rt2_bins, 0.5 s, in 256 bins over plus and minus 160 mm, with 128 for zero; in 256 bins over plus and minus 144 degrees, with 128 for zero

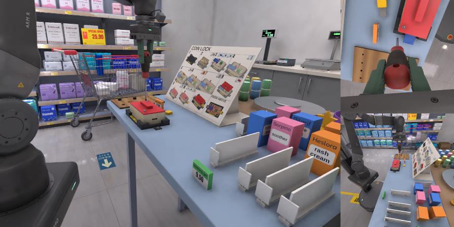R 390 352 207, 0 -1 -100, -76 -65 0, 31. Base. Camera 370 -440 266, 14 93 -33, 99 -14 3

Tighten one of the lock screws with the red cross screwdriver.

0 127 128 158 128 128 165 255 128 128 128
